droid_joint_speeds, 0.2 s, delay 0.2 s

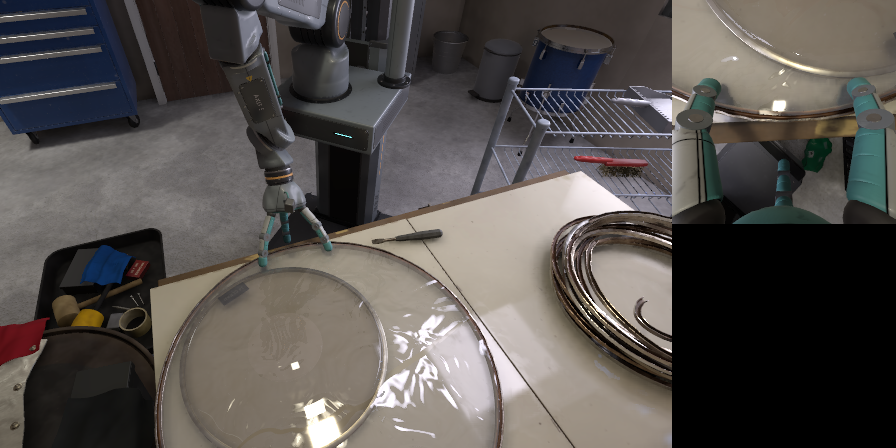R joints -5 60 140 141 55 -91, 440 108 1, 37 34 -87, 26 -93 -25, 142, tips 0 -82 147, 72 41 147, -71 41 147. Torso joints 515. Camera 932 424 655, -65 -28 -71, -40 91 1

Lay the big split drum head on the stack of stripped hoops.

[0.24, 0.00, -0.10, -0.22, -0.16, -0.04, 0.00, 0.000, 0.006, 0.000, 0.000, 0.000, 0.000, 0.000, 0.000, 0.000, 0.000]
